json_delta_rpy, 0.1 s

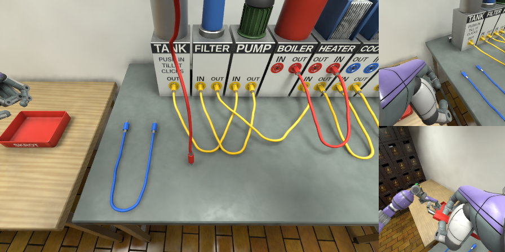R 350 70 499, -46 54 -71, 76 65 0, 2, tips 18 35 105, 19 60 107, 7 44 63, -10 43 56. L 425 397 192, -26 -41 -87, -96 18 21, 16, tips 17 -25 106, 17 -69 108, 6 -43 74, -10 -40 66. Base. Head 0 52. Camera 142 0 502, 62 0 -79, 0 -100 0

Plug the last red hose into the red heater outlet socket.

{"right": {"grip": 0.00}}
